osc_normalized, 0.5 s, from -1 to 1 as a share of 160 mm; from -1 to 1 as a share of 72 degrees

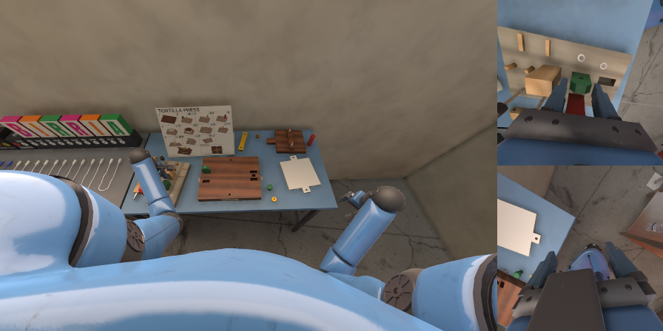R 382 -381 200, 21 -11 -97, -64 -77 -5, 94. L 419 513 90, 0 -1 -100, -100 -4 0, 47. Base. Camera 99 11 870, 53 8 -84, 16 -99 0

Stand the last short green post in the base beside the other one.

[0.000, 0.000, 0.000, 0.000, 0.000, 0.000, -1.00, -0.005, 0.000, -0.150, 0.000, 0.000, 0.000, 0.00, 0.000, 0.000, 0.000]
